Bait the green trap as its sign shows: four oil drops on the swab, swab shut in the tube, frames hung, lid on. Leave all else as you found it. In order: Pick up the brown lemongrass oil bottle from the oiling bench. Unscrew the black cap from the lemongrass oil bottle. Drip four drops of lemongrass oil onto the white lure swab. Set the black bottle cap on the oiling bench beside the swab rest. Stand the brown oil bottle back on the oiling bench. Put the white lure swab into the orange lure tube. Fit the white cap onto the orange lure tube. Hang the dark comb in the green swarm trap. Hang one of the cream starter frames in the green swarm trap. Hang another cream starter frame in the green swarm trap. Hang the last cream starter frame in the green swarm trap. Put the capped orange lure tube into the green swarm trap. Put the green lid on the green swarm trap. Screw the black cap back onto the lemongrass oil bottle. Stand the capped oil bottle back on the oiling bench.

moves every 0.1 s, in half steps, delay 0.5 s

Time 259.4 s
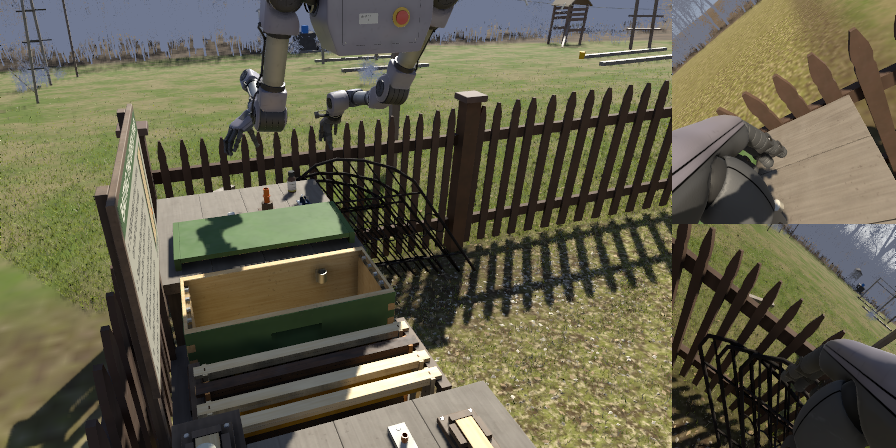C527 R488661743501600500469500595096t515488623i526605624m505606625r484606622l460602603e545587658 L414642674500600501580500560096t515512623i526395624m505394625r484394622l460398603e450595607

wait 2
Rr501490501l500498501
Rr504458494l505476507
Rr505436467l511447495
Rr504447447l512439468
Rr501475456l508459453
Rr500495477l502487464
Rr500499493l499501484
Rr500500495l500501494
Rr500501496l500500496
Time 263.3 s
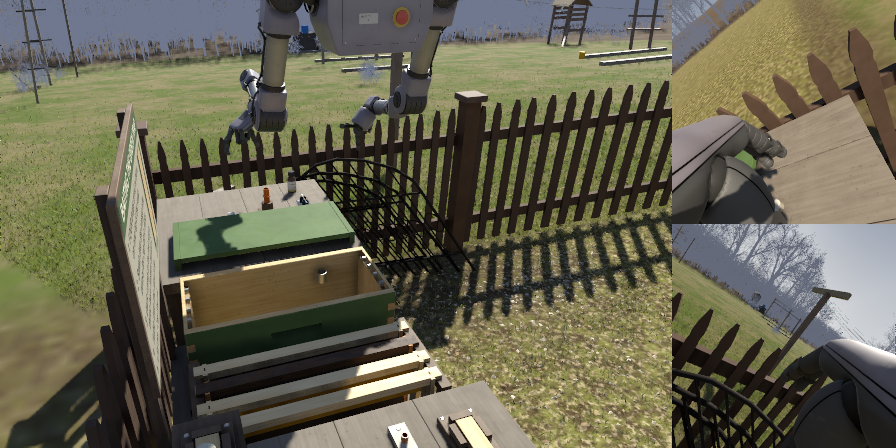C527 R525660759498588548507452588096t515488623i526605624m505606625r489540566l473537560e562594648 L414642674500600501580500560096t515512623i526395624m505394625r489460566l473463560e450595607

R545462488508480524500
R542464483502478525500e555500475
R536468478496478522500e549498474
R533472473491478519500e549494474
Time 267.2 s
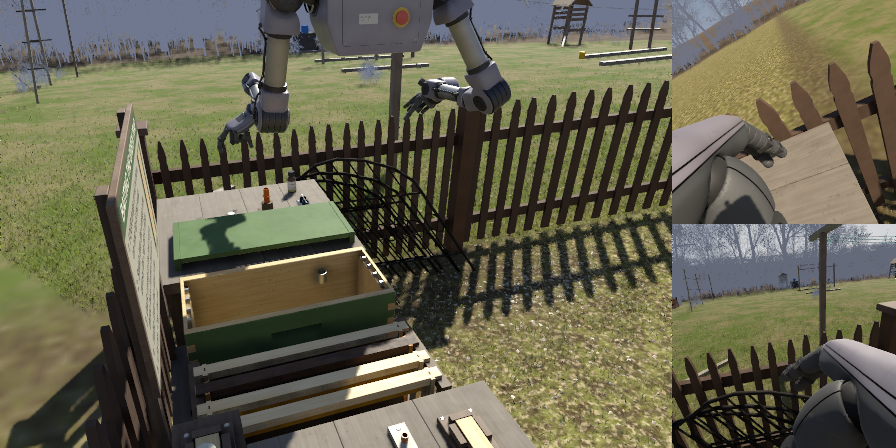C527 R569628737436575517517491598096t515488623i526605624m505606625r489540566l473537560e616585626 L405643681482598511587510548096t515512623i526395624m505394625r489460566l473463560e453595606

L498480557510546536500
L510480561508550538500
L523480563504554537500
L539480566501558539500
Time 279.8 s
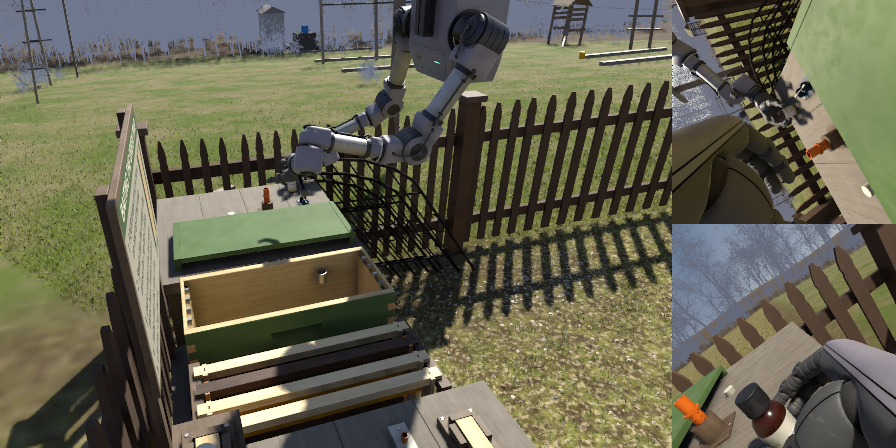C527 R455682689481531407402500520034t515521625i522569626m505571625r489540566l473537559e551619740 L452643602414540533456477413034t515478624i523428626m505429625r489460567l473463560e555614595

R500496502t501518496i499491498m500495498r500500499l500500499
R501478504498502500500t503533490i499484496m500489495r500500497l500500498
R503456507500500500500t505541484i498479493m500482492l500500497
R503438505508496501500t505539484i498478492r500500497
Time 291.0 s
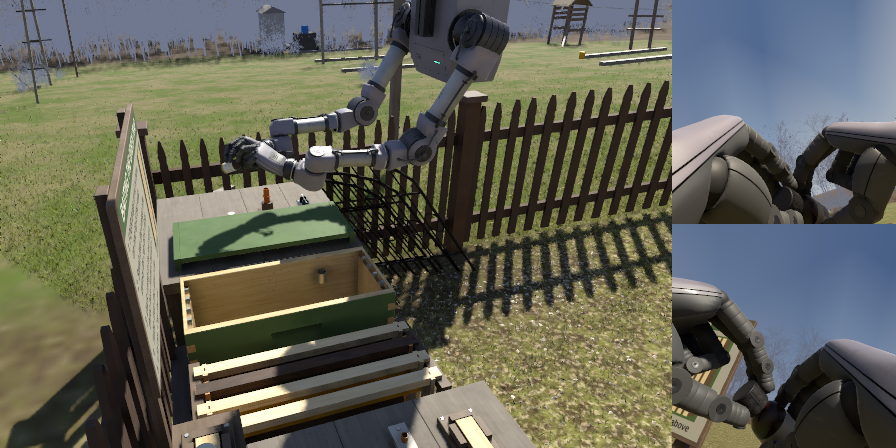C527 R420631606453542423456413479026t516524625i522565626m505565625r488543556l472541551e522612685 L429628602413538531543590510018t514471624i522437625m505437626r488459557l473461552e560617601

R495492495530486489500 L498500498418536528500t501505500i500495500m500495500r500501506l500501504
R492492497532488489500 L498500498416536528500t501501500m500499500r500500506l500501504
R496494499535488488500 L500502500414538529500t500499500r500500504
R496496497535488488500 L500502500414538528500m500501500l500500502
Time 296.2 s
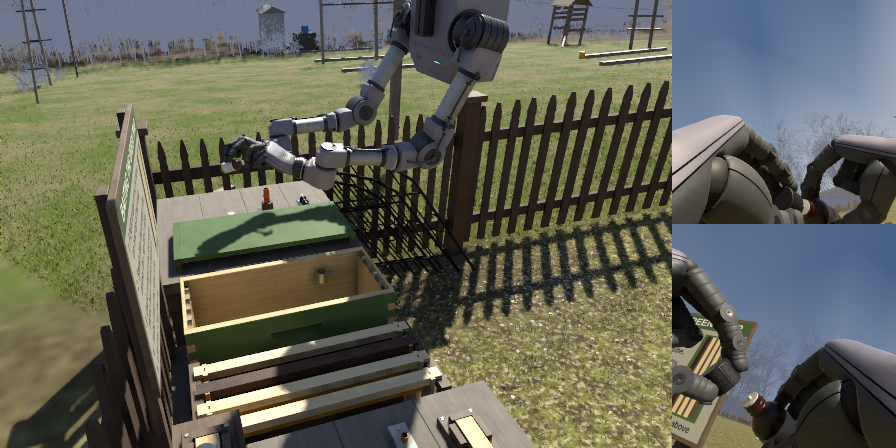C527 R420631606453542422457412479026t515524624i522565626m505565625r488543556l472541551e521612685 L440628599414540531545589510014t514468624i522439625m505439625r488457556l472460551e570621604

R520506536520470514500 L552568538490522490500
R520506538522470512500 L552564542487524492500
R522508538523472510500 L547558543487526494500
R522510538525472508500 L542546538488526498500
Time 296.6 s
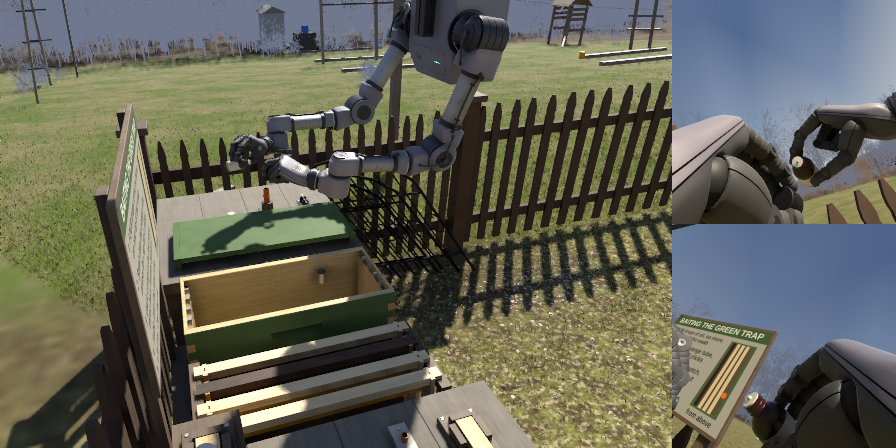C527 R424633613464547420472412461026t515524624i522565626m505565625r488543556l472541551e519612691 L450644604421550534554584502014t514468624i522439625m505439625r488457556l472460551e578624605

R522510536525472508500 L532532526490520500500
R522510538525472508500 L518518513494512499500
R524510539525472506500 L505506505
R523512541528474505500
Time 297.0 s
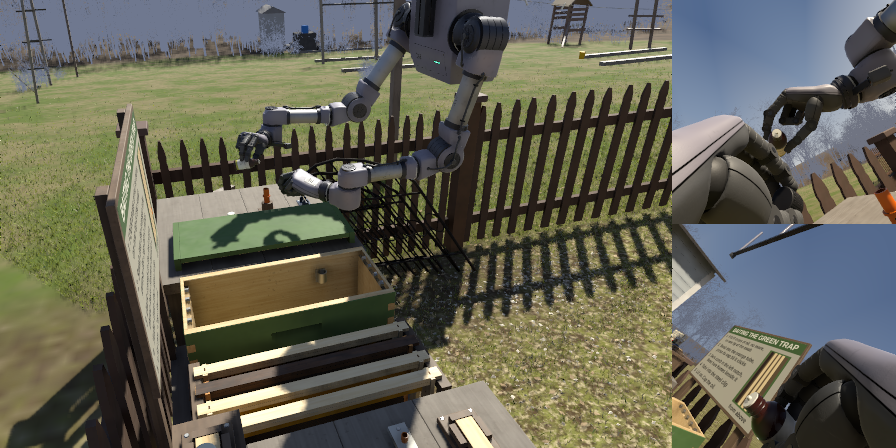C527 R430636622478559423493420441026t515524624i522565626m505565625r488543556l472541551e516611697 L463659614431559543557580482014t514468624i522439625m505439625r488457556l472460551e582625606

R524514539528474503500
R527518541530476503500 Lt507464483
R527520541532476504500t505539484m500482491
R529524544532478502500
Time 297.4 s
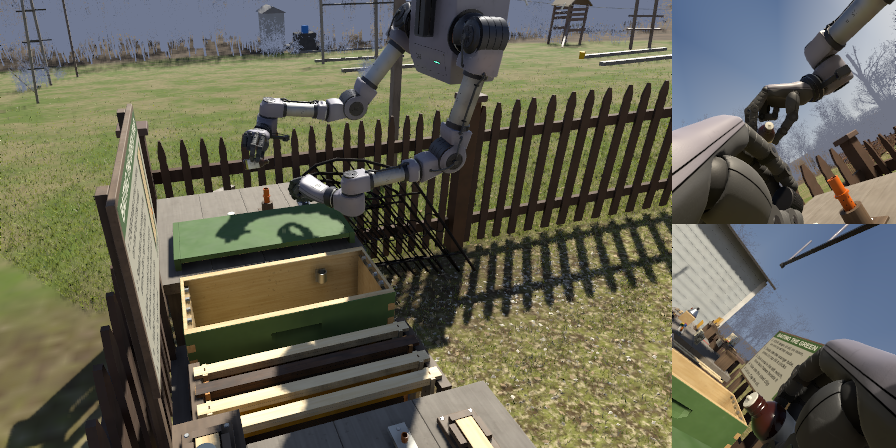C527 R435638630488571430509431428026t515524624i522565626m505565625r488543556l472541551e513610700 L467663617435560546556579475014t514468624i522439625m505439625r488457556l472460551e583625605

R531524544532480502500
R533530544532484502500
R534538547536484504500
R536548549538486505500
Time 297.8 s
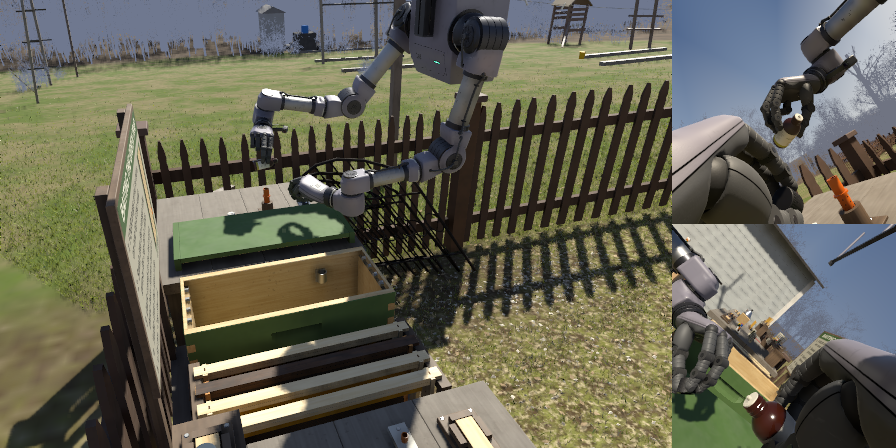C527 R441643639497584446524448418026t515524624i522565626m505565625r488543556l472541551e512609701 L467663616435560546556579475014t515469624i522439625m505439625r488457556l472460551e583625605

R536558551535490506500
R534576549533496510500
R532588540528498513500
R522582522515500519500
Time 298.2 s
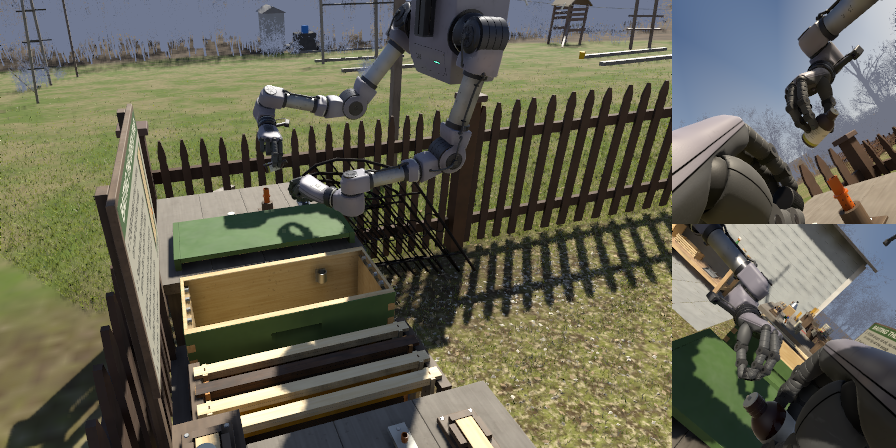C527 R449650650501595469536470412026t515524624i522565626m505565625r488543556l472541551e514611701 L467663616435560546556579475014t516468624i522439625m505439625r488457556l472460551e583625605

R512572512502500523500
R505554505491500527500
R504538503489500529500
R504520501492500521500
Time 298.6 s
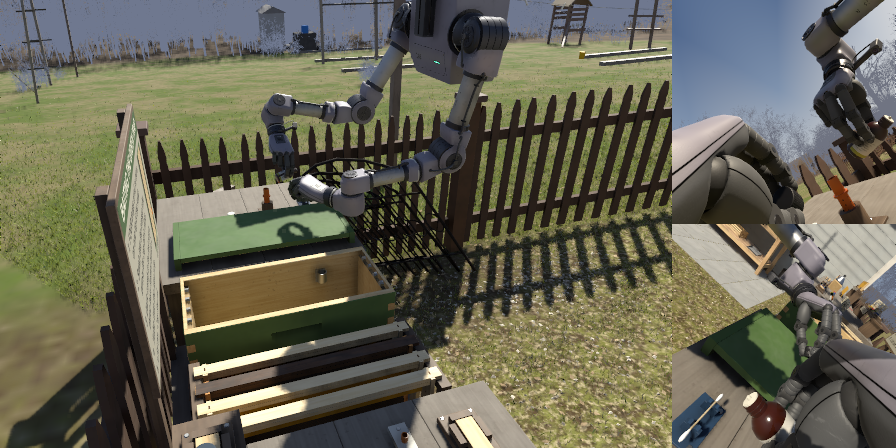C527 R456668662494600494541497409026t515524624i522565626m505565625r488543556l472541551e523616699 L467663616435560546556579475014t516468624i522439625m505439625r488457556l472460551e583625605

hold
hold
hold
R500500498494502511500
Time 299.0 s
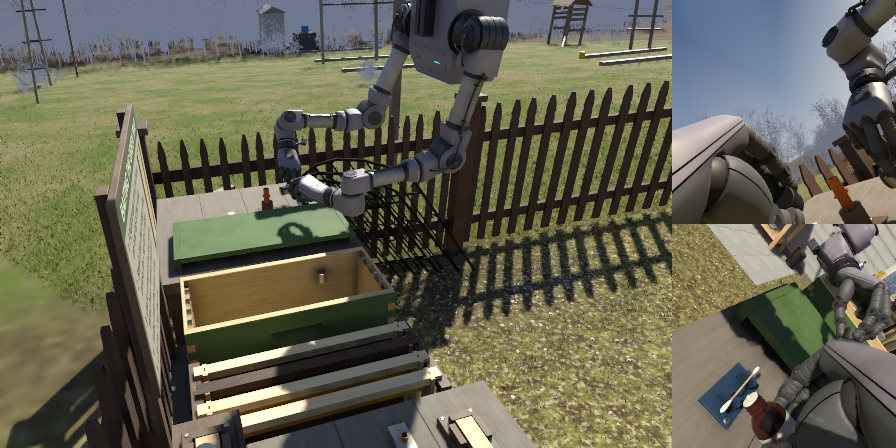C527 R457678663477597489541500409026t515524624i522565626m505565625r488543556l472541551e533621702 L467663616435560546556579475014t516468624i522439625m505439625r488457556l472460551e583625605

R503502496488504524500
R506504499485504530500
R506500501484502532500
R506496503486500532500
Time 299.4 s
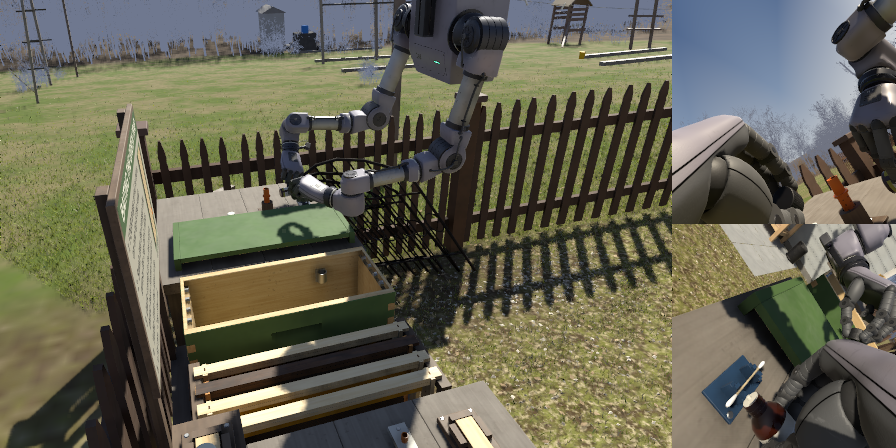C527 R457678662472595488541500409026t515524624i522565626m505565625r488543556l472541551e535621703 L467663616435560546556579475014t516468624i522439625m505439625r488457556l472460551e583625605

R506496503487500530500 Lt504465483m500516492
R506498503491500519500
hold
hold
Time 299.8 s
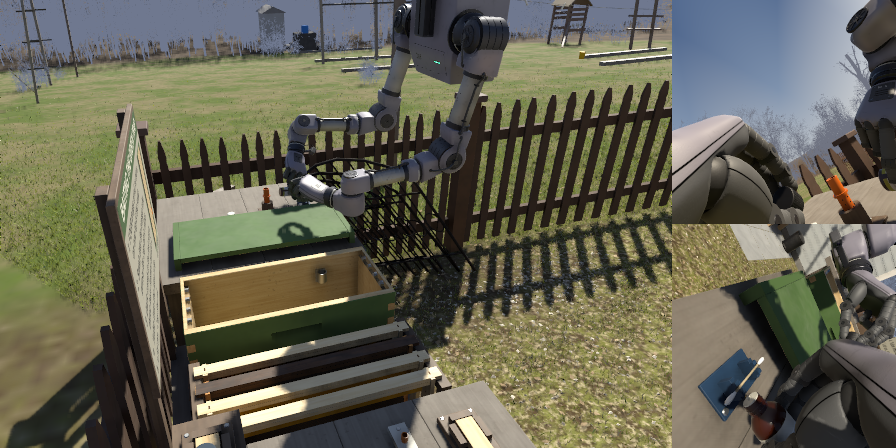C527 R457679662454586480539499408026t515524624i522565626m505565625r488543556l472541551e544624708 L467663616435560546556579475014t516468624i522439625m505439625r488457556l472460551e583625605

hold
R500500500
hold
hold
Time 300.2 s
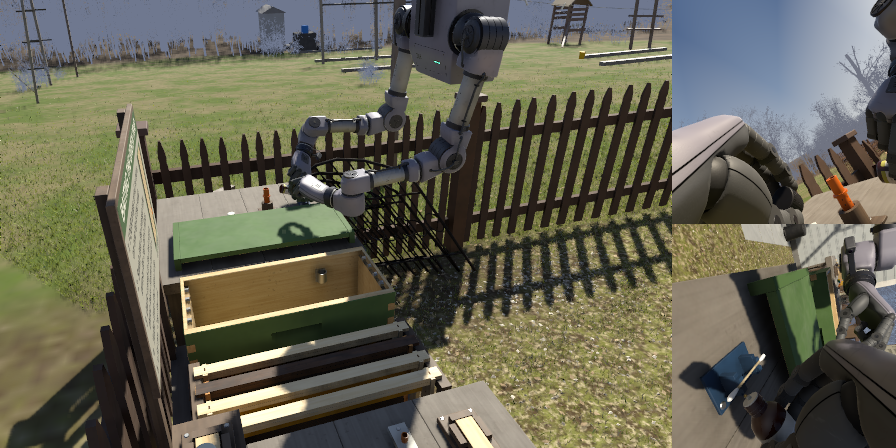C527 R457678662442578475539499408026t515524624i522565626m505565625r488543556l472541551e551625711 L467663616435560546556579475014t515468624i522439625m505439625r488457556l472460551e583625605

hold
hold
R502500500
R504500503
hold
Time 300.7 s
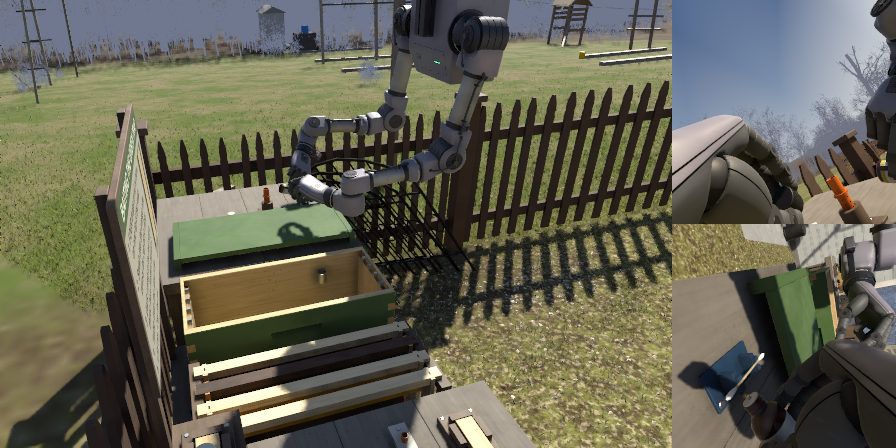C527 R457678662442578475539499408026t515524624i522565626m505565625r488543556l472541551e550625711 L467663616435560546556579475014t514468624i522439625m505439625r488457556l472460551e583625605

hold
hold
hold
hold
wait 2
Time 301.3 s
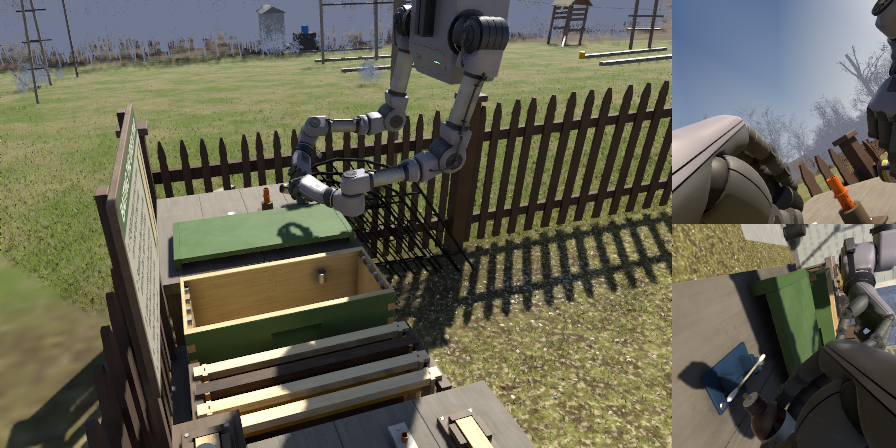C527 R458678662442578475539499408026t515524624i522565626m505565625r488543556l472541551e551625712 L467663616435560546556579475014t514468624i522439625m505439625r488457556l472460551e583625605

hold
hold
hold
hold
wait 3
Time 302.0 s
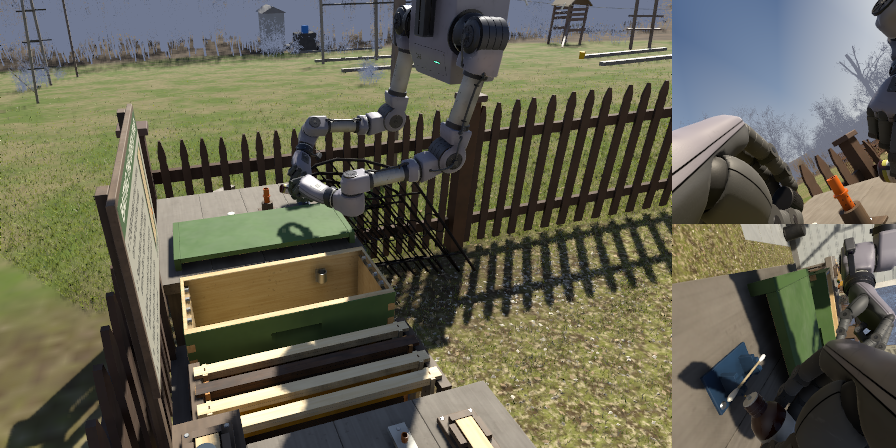C527 R458678662442578475539499408026t515524624i522565626m505565625r488543556l472541551e551625712 L467663616435560546556579475014t514468624i522439625m505439625r488457556l472460551e583625605

hold
hold
hold
hold
Lt506465483i498521491
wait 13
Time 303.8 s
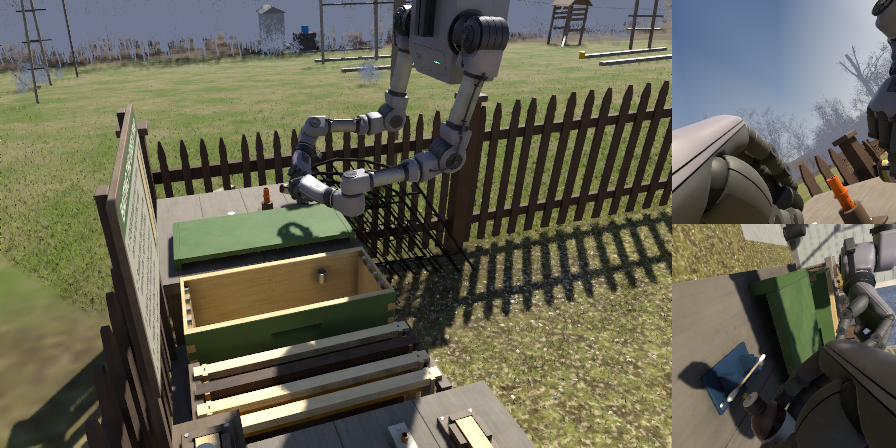C527 R458678662442578475539499408026t515524624i522565626m505565625r488543556l472541551e551625712 L467663616435560546556579475014t515468624i522439625m505439625r488457556l472460551e583625605

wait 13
Rt503539484i498477491
hold
hold
hold
hold
hold
hold
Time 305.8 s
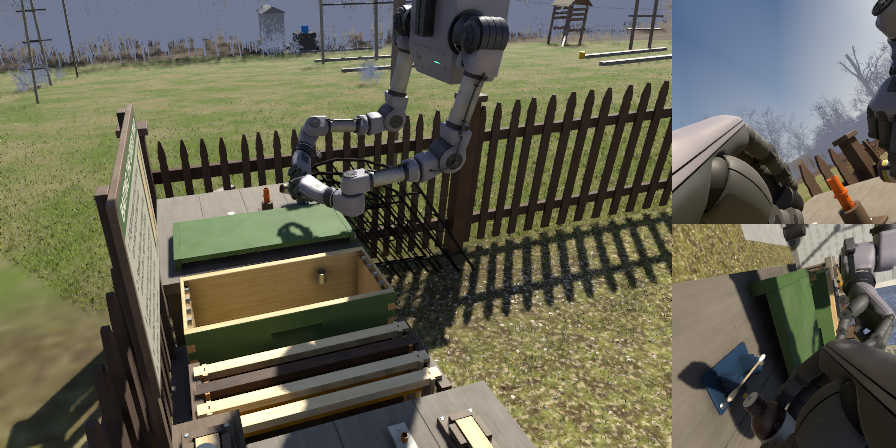C527 R458678662442578475539499408026t515524624i522565626m505565625r488543556l472541551e551625712 L467663616435560546556579475014t515468624i522439625m505439625r488457556l472460551e583625605

hold
hold
Rt506539484
hold
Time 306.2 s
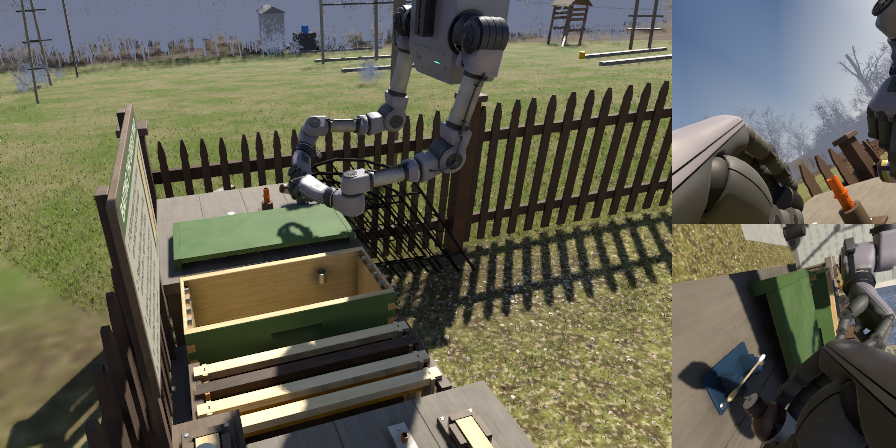C527 R458678662442578475539499408026t514524624i522565626m505565625r488543556l472541551e551625712 L467663616435560546556579475014t515468624i522439625m505439625r488457556l472460551e583625605

hold
hold
hold
hold
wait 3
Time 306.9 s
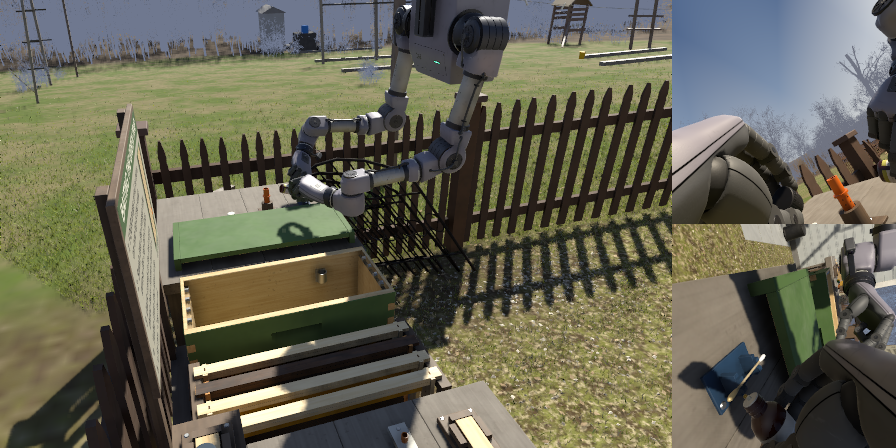C527 R458678662442578475539499408026t515524624i522565626m505565625r488543556l472541551e551625712 L467663616435560546556579475014t515468624i522439625m505439625r488457556l472460551e583625605

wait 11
R500500500502500498500
R496500497508498487500
R492500497512496476500
R490496496513500470500
R494498499512506468500
R496498499505516470500
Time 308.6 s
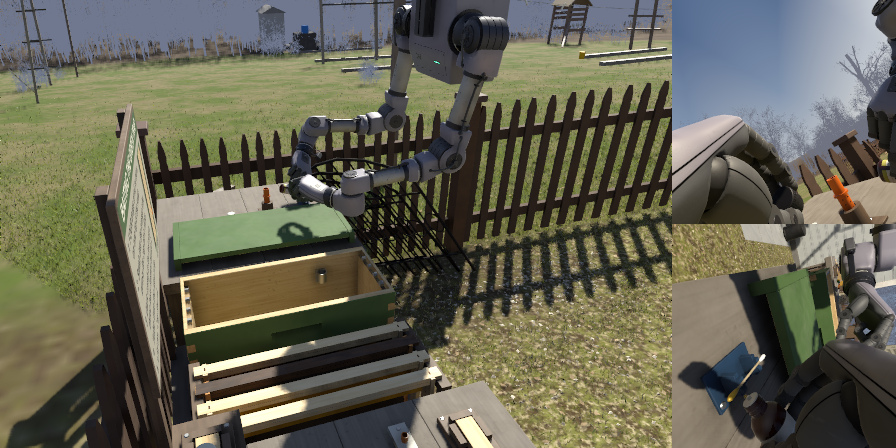C527 R458678663443578475539499408026t515524624i522565626m505565625r488543556l472541551e551625711 L467663616435560546556579475014t515468624i522439625m505439625r488457556l472460551e583625605

R496498501498524475500
R497498506496528479500
R496496510493530481500
R496496510493530481500
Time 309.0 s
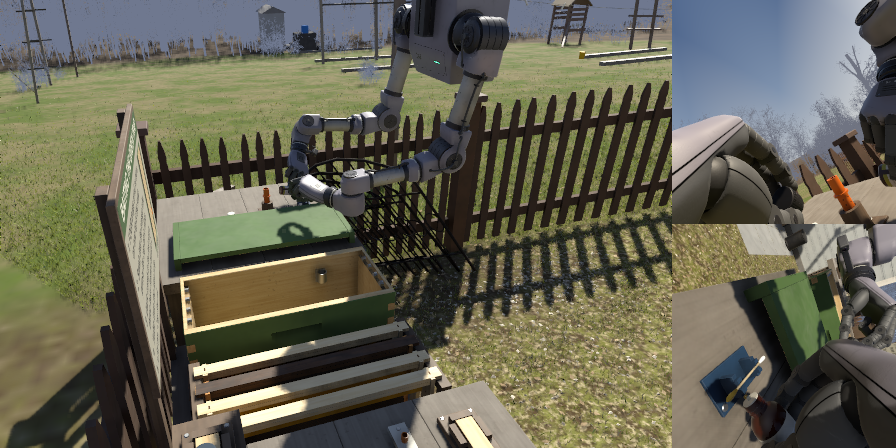C527 R457678662458589481540500408026t515524624i522565626m505565625r488543556l472541551e542624706 L466663616435560546556579475014t515468624i522439625m505439625r488457556l472460551e583625605

R496496511491530482500
R496496511491530482500
R498496514491530482500
R498496514489530484500 Lt506466484m500517491
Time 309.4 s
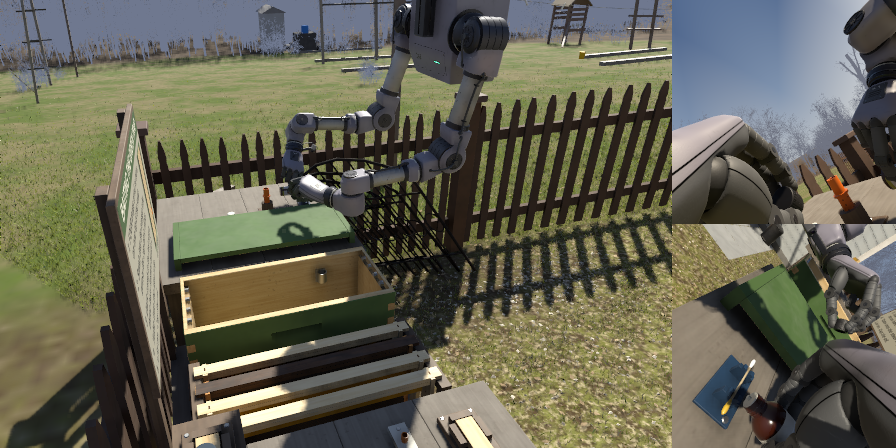C527 R457678663472595486522493403026t515524624i522565626m505565625r488543556l472541551e540623708 L467663616435560546556579475014t515468624i522439625m505439625r488457556l472460551e583625605

R497496516489530484500
R497496516489530484500
R495496515487530483500
R497496518487530483500
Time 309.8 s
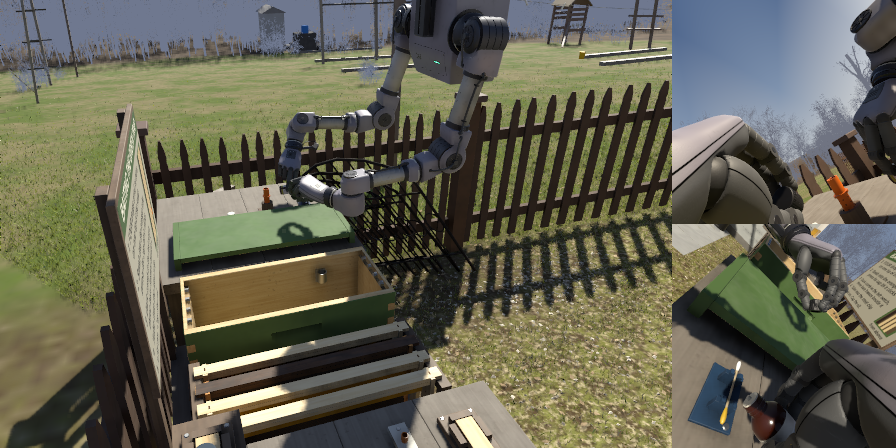C527 R456677666484598485495484401026t515524624i522565626m505565625r488543556l472541551e541623711 L467663616435560546556579475014t515468624i522439625m505439625r488457556l472460551e583625605

R497496518486530485500
R497496518484530485500
R497496518484528485500
R497496518484528485500
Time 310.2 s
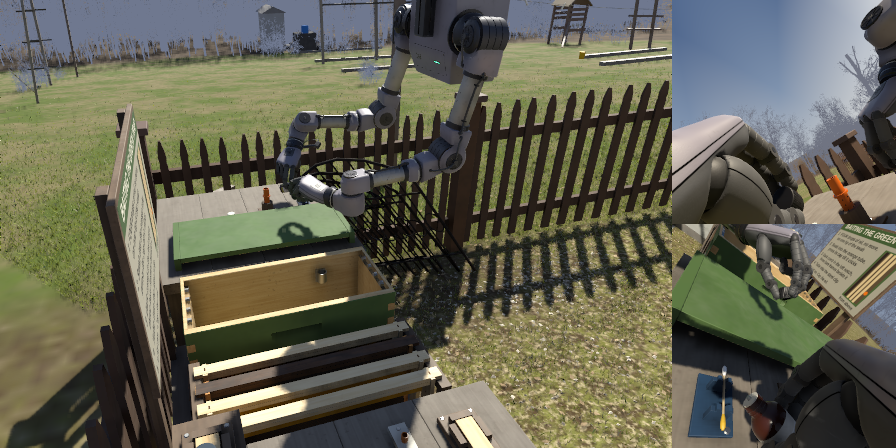C527 R456676669491598480473478406026t515524624i522565626m505565625r488543556l472541551e543623717 L467663616435560546556579475014t516468624i522439625m505439625r488457556l472460551e583625605

R497496518484528485500
R497496518482528485500
R499496518482528485500
R499498518482528485500
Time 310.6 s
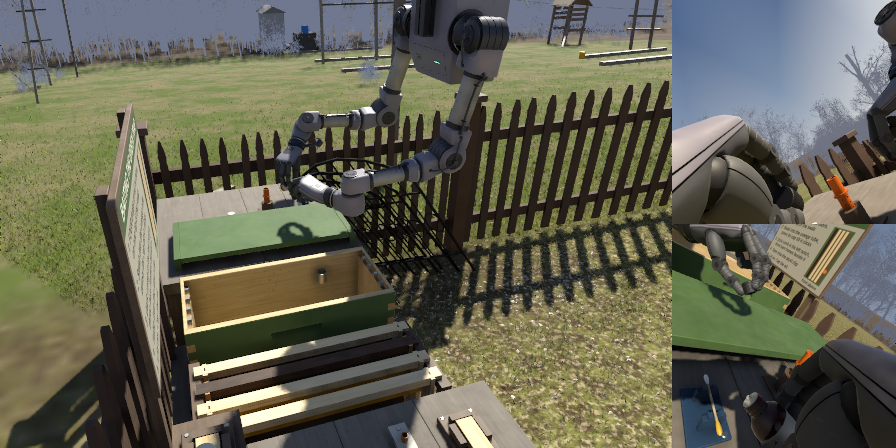C527 R456675672497595470450473418026t515524624i522565626m505565625r488543556l472541551e545623723 L467663616435560546556579475014t516468624i522439625m505439625r488457556l472460551e583625605

R499498520480528484500
R497498518480526484500
R499498520480526484500
R499498520480526484500
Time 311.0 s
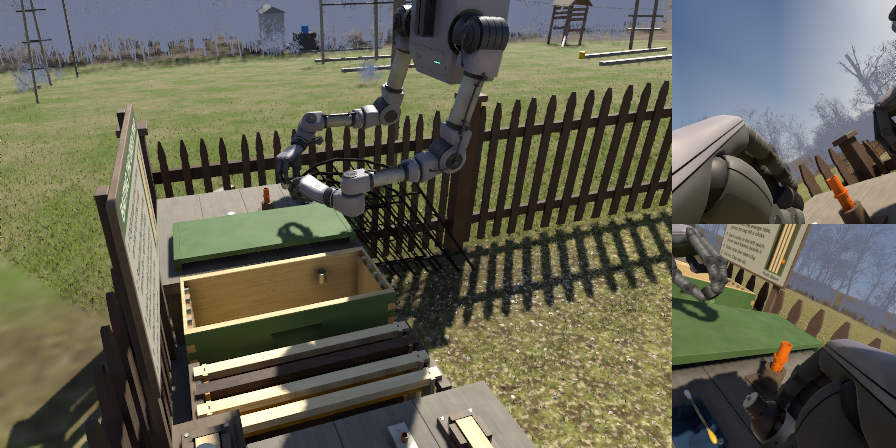C527 R455675675500591459431470434026t515524624i522565626m505565625r488543556l472541551e548622728 L467663616435560546556579475014t516468624i522439625m505439625r488457556l472460551e583625605

R499496518480526486500
R499498518478526486500
R499498518478526486500
R499498518478526486500 Lt504466484
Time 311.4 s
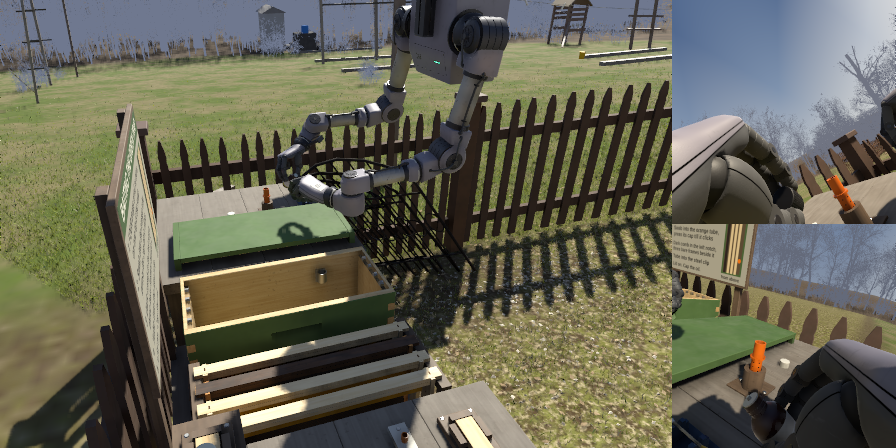C527 R455674679501584446416471454026t515524624i522565626m505565625r488543556l472541551e551621733 L467663616435560546556579475014t516468624i522439625m505439625r488457556l472460551e583625605

R499498516476526486500
R501498516476524486500
R501498516476524486500
R499500516476522486500
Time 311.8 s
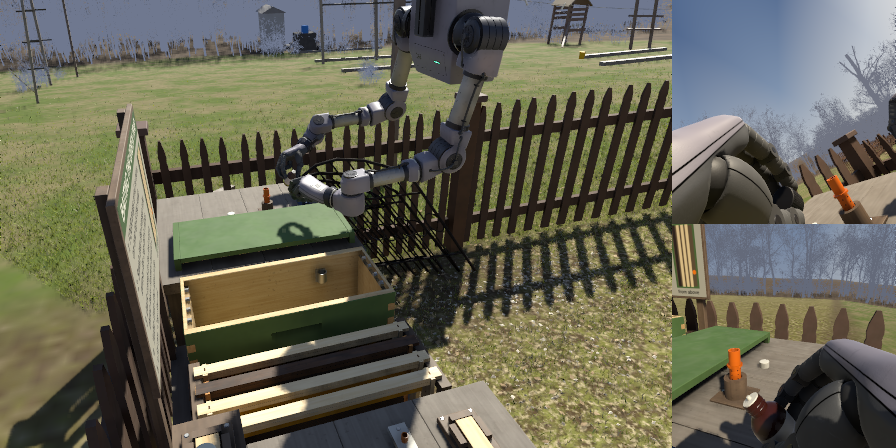C527 R454673683498574433406476476026t515524624i522565626m505565625r488543556l472541551e555620737 L467663616435560546556579475014t516468624i522439625m505439625r488457556l472460551e583625605

R500500514474522487500
R500500514472522487500
R502504513474518487500
R501516506478512488500
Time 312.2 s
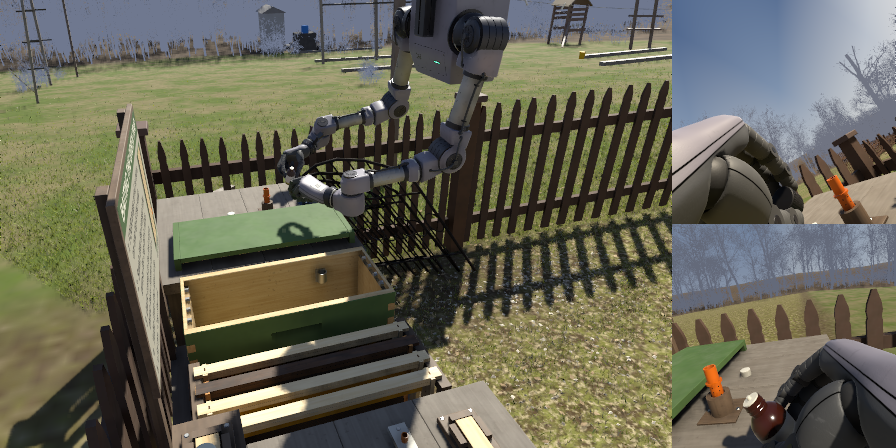C527 R454672686492562422401484497026t515524624i522565626m505565625r488543556l472541551e558620740 L467663616435560546556579475014t515468624i522439625m505439625r488457556l472460551e583625605

R499526504481508491500
R500532502490504496500
R500534502500500502500
R500522500504498503500
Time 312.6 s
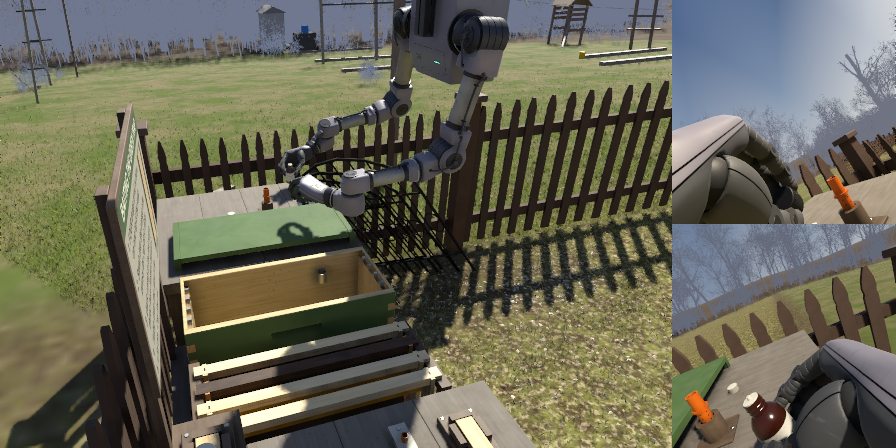C527 R454671689484547413401495516026t515524624i522565626m505565625r488543556l472541551e559619742 L467663616435560546556579475014t515468624i522439625m505439625r488457556l472460551e583625605

hold
hold
R500500500
R500502498498500500500
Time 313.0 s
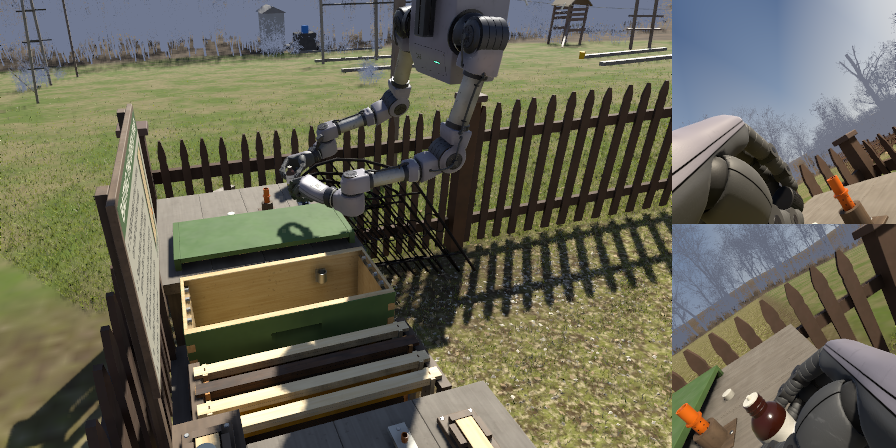C527 R454677689481538409402502521026t515524624i522565626m505565625r488543556l472541551e556619741 L467663616435560546556579475014t515468624i522439625m505439625r488457556l472460551e583625605

R500510498490500500500
R500516498483500503500t503530490i499482494m500486494
R500516502t501511498i500494498m500495498
R499516504496500501500t500499500i500501500m500501500
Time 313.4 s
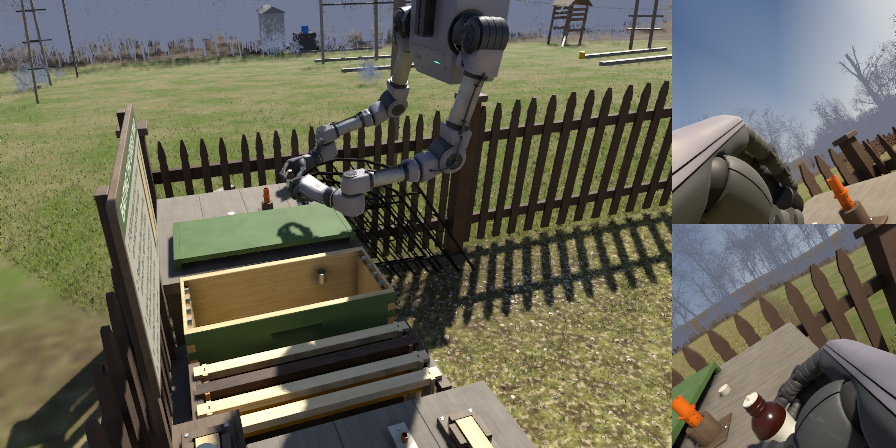C527 R454679689481539410402500520026t515524624i522565626m505565625r488543556l472541551e555619741 L467663616435560546556579475014t515468624i522439625m505439625r488457556l472460551e583625605

hold
Ri500501500m500501500
Rt499501500i500501500m500501500
Rt499498500i500503500m500503500 L501500496498502500500
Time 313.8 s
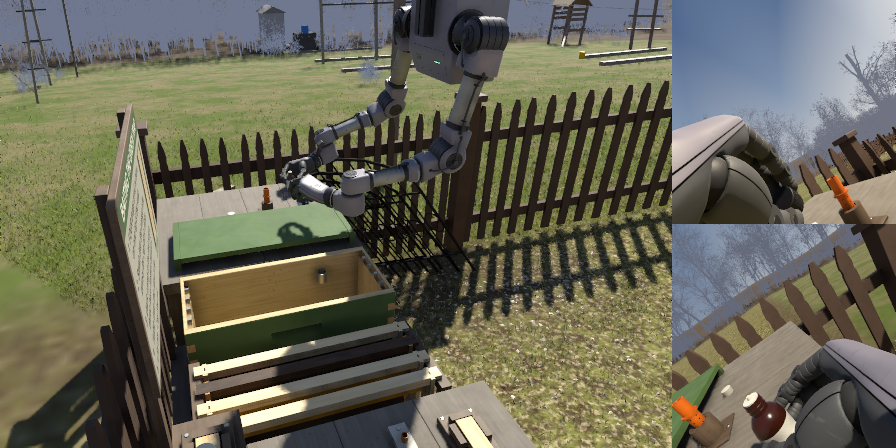C527 R454681689481532407402501521026t515524624i522565626m505565625r488543556l472541551e551619740 L467663616435560546556579475014t515468624i522439625m505439625r488457556l472460551e583625605

Rt500496499i501508500m500507500r500499503l500499502 L511498473492506497500
R500500502t500493499i501509499m500510500r500498506l501498505 L523496447487512494500
R503498515i501509499m500510500r500497507l501497505 L534494423481520491500
R507490532t500497500m500505500r500498506l500498505 L538492411478522488500
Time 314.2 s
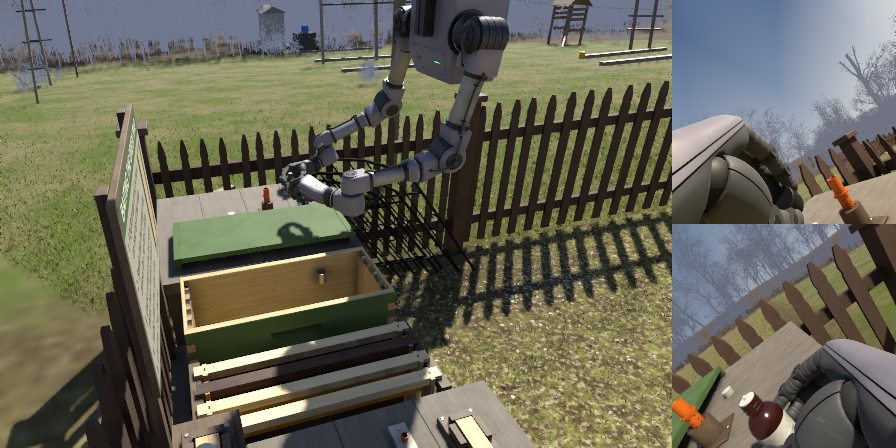C527 R454683689481531407402501520031t516521625i522567626m505567625r488543556l472541551e550619739 L467663616435560546556579475014t515468624i522439625m505439625r488457556l472460551e583625605

R511476555i500503500r500500505l500499505 L539492405475520483500
R512464569502498500500 L538494409475518481500
R512458581508496501500l500500502 L538494411475516479500
R511456589516492503500t500501500r500500501 L538494409474514475500
